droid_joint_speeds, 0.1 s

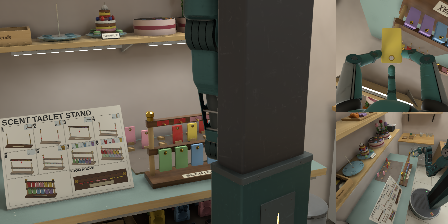R joints 71 7 141 -1 -89 -118, 285 -366 270, 68 -31 -67, 42 91 1, 45, tips 0 -34 152, 29 17 152, -22 12 150. Torso joints 704. Base. Camera -776 693 667, 80 -52 -28, -55 -83 -3

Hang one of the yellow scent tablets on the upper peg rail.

[0.13, -0.14, -0.28, 0.32, -0.22, 0.83, 0.80, 0.000, 0.000, 0.000, 0.000, 0.000, 0.000, 0.000, 0.000, 0.000, 0.000, 0.000, 0.000, 0.00]
